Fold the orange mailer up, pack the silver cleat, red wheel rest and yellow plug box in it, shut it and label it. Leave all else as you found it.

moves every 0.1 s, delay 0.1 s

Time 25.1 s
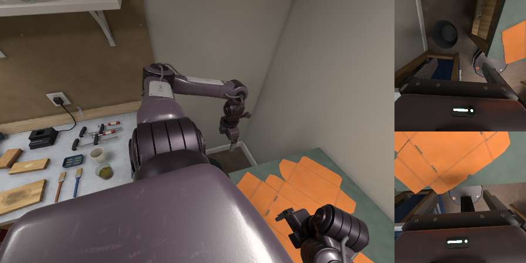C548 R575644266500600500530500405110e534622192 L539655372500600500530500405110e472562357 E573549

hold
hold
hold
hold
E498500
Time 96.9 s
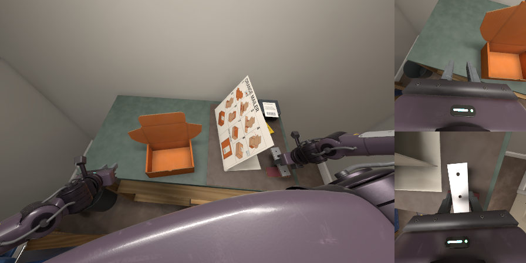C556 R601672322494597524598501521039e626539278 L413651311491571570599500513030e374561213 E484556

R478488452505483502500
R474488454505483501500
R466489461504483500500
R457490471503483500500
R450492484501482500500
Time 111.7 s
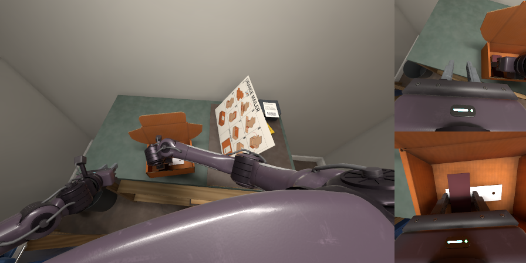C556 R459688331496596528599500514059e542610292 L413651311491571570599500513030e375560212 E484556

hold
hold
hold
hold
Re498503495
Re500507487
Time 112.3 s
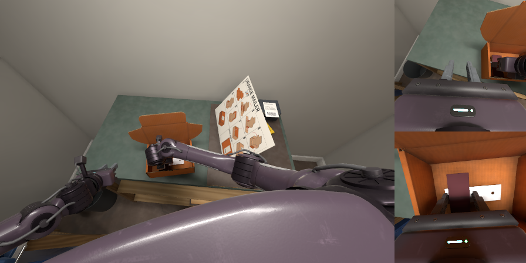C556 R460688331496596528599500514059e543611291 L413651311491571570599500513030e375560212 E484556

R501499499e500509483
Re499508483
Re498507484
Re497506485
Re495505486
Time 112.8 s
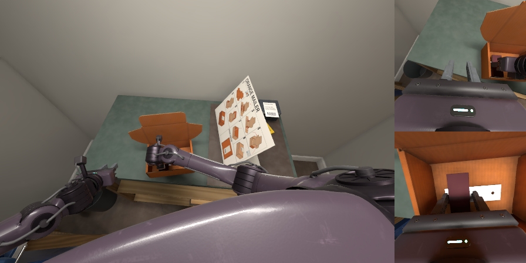C556 R460688331497596527599500513059e543615283 L413651311491571570599500513030e375560212 E484556

Re494504486
Re492503487
Re490502487
hold
Re494500496
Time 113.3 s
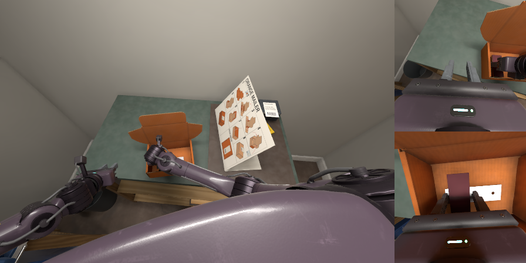C556 R459688331496596527599500514059e540618275 L413651311491571570599500513030e375560212 E484556

hold
hold
hold
R501476499503500500500
R503453497507500500517
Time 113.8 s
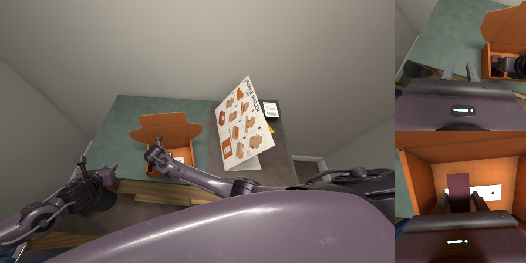C556 R459688331496596527599500514059e539618273 L413651311491571570599500513030e375560212 E484556

R510449493508500499500
R520456489507500499500
R533469485505500500500
R544483482
R550493481502499501500
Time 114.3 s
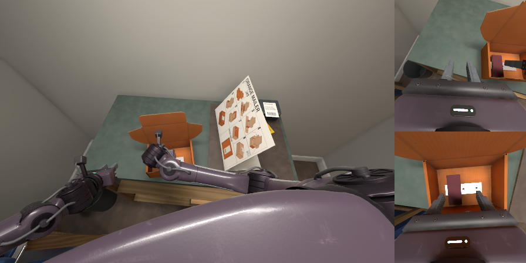C556 R467666327496592539599498514076e556617281 L413651311491571570599500513030e375560212 E484556

R551498480502499501500
R551499480502499500500
R550499481502499500500
R550500481502499501500
R550500481503499501500
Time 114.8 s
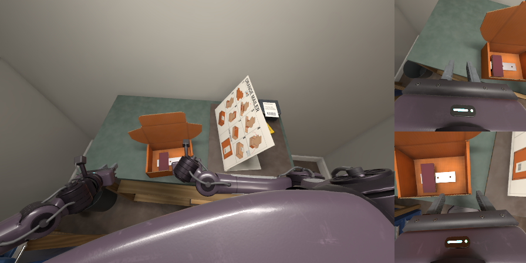C556 R494664316494591542599499516076e585612279 L413651311491571570599500513030e374560213 E484556

R550499481
R550499482502499500500
R550500484502499501500
R551500487
R552501488e537451488
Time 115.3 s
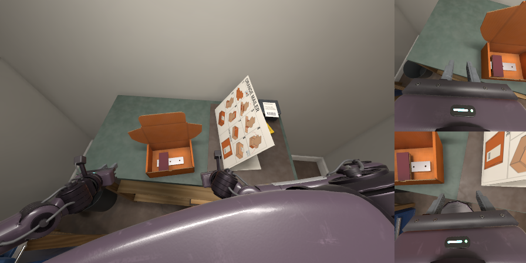C556 R521663307492588546598500518076e610593278 L413651311491571570599500513030e374560212 E484556

R552501490
R552501493
R552502493
R553502494
R553502493
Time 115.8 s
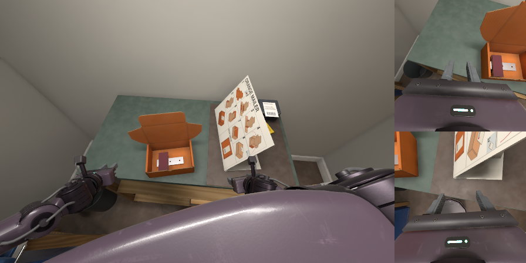C556 R550664303491588546598501518076e626563274 L413651311491571570599500513030e374560213 E484556

R552501493
R552501494
R553502497
R552502502
R548503513500499500500
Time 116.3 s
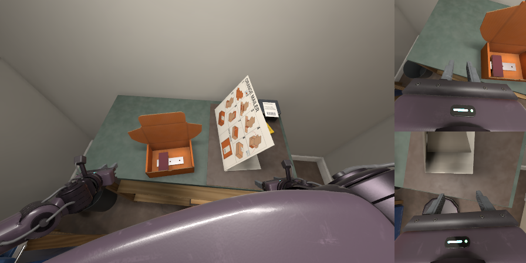C556 R579665300491588546598501518076e627539277 L413651311491571570599500513030e374560213 E484556

R542504525500498500500
R534504536500497499500
R527504542499496499500
R523504545499496499500
R521504546499496499500
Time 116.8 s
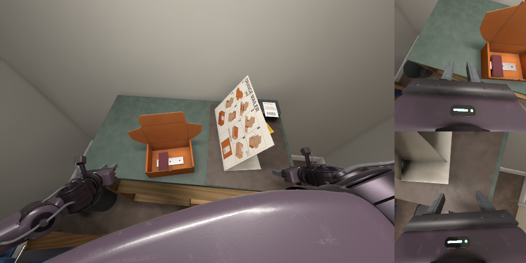C556 R602668318489589545597500523076e625533277 L412651311491571570599500513030e374560213 E484556

R519505547499496500500
R517506547499496500500
R512506548499497499500
R506507549499497499500
R500509549499497499500
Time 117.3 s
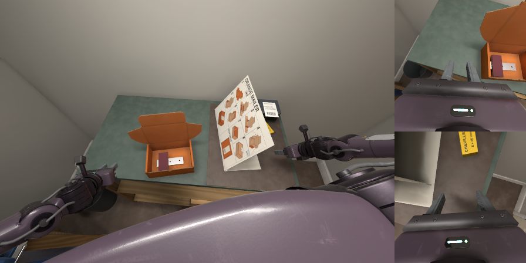C556 R610671343487590542596500529076e626542277 L412651311491571570599500513030e374560212 E484556

R496510550500497499500
R494511549500498500500
R492511548499498500500
R491511548499497499500e471544530
R491510545e467533536
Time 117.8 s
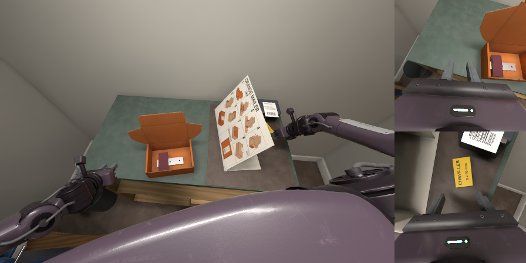C556 R608678371484590540594501534076e621569282 L413651311491571570599500513030e374560212 E484556

R494505528500499499500e476518525
R498500508e491506509
hold
R501498496
R501500498
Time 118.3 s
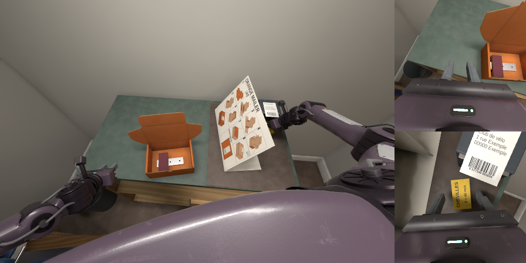C556 R606681383484591539593500537076e612578291 L413651311491571570599500513030e374560211 E484556

R501511503
R501520506
R500519504
R500513500
R500506497
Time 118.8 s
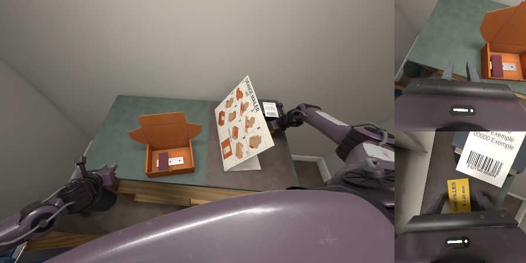C556 R607688385484591539593500537076e606584295 L413651311491571570599500513030e374560212 E484556

hold
hold
R500499499500500500464
hold
R499499499
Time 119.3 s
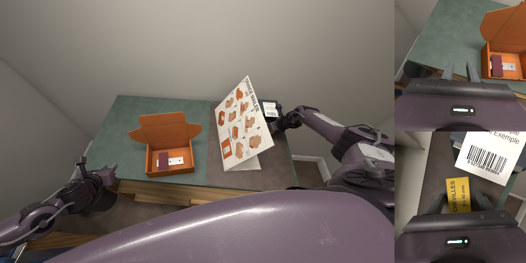C556 R607689385484591539593500537076e605584296 L413651311491571570599500513030e374560212 E484556

hold
hold
hold
hold
hold
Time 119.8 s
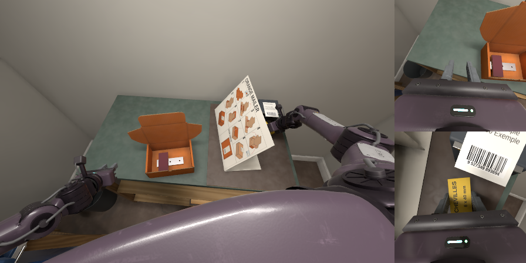C556 R607689385484591539593500537050e605584296 L413651311491571570599500513030e374560212 E484556

hold
hold
R498499498
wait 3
R502486483500501500500
R505473469501502500500e538479464
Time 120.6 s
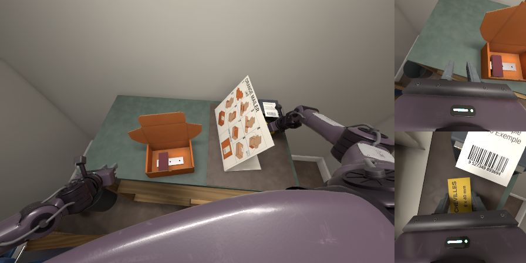C556 R606689385484591539593500537050e605584296 L413651311491571570599500513030e374560212 E484556

R509470458501502500500
R508476452501502501500
R505481450501502501500
R503483450501502501500
R501485449500502500500
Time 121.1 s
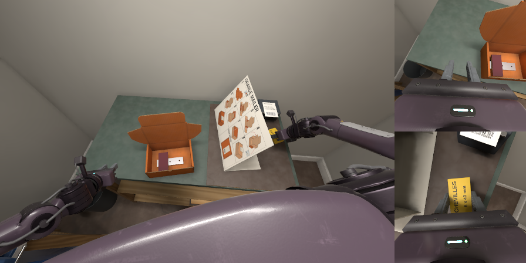C556 R610677363486590541595500532050e624564278 L412651311491571570599500513030e373560213 E484556

R498486448500502501500
R494487447501503501500
R490489448501503500500
R485492449501503500500
R481494450501504501500
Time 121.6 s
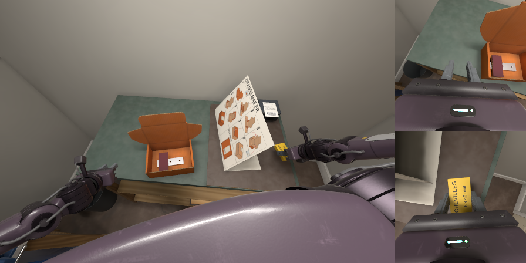C556 R608670335488590543596500527050e625536279 L413651311491571570599500513030e374561212 E484556

R479495451501504501500
R479495452502503500500
R476495453502503500500
R472494455501504500500
R464495464501503500500
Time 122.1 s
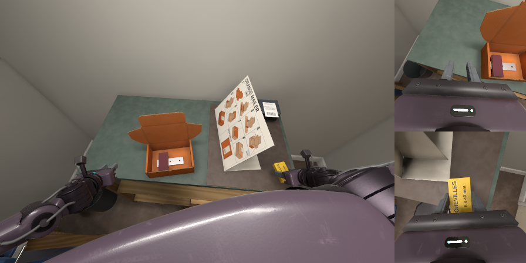C556 R595667306491589546598500520050e624534280 L413651311491571570599500513030e374561213 E484556

R456496476501502500500
R450497488500502501500
R448497498
R447497503500501500500
R447497503500502500500
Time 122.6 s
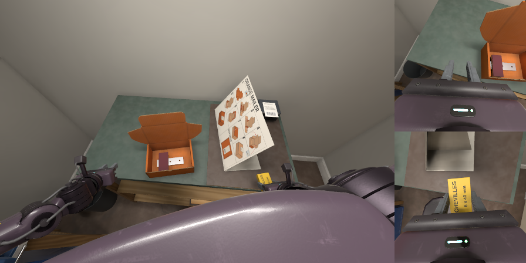C556 R572665298492588546599500516050e627545277 L413651311491571570599500513030e374561213 E484556

R448496504
R448496505500501500500
R448497507500502500500
R448498511e473568492
R450498515
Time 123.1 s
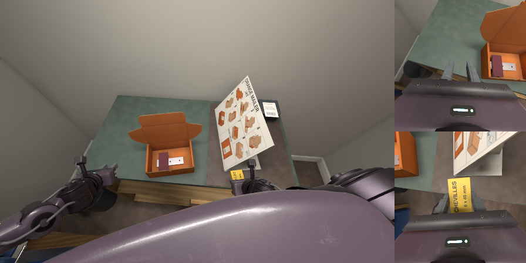C556 R543663301494588546599500513050e623575269 L413651311491571570599500513030e374561213 E484556

R451498519499500500500
R452498522
R453498523499500500500
R454498523
R455498523499500500500
